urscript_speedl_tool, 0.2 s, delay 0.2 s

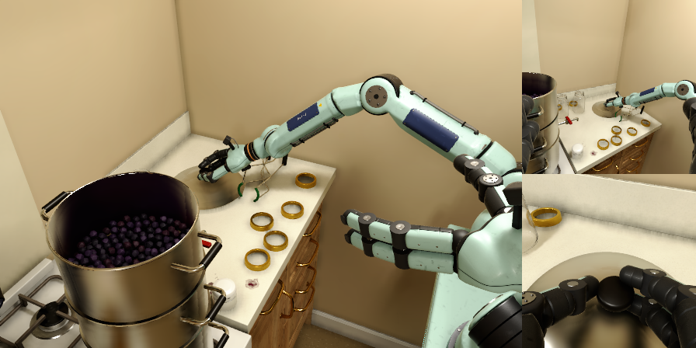R -193 887 1251, -85 51 15, 17 0 99, 21, tips 0 -21 176, 15 20 177, -15 24 178. L 193 365 458, -46 17 87, 85 -18 49, 152, tips 0 92 177, 15 -91 178, -15 -91 178. Camera 951, 0 58 81, 100 1 0

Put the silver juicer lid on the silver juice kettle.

speedl(in_tool([0.106, 0.004, -0.037, 0.02, 0.03, -0.01]), a=5) # right
rq_move(249) # right
set_thumb([0.000, 0.000, 0.000]) # right
set_index([0.000, 0.000, 0.000]) # right
set_middle([0.000, -0.008, -0.006]) # right
speedl(in_tool([0.000, 0.000, 0.000, 0.00, 0.00, 0.00]), a=5) # left
rq_move(0) # left
set_thumb([0.000, 0.000, 0.000]) # left
set_index([0.000, 0.000, 0.000]) # left
set_middle([0.000, 0.000, 0.000]) # left
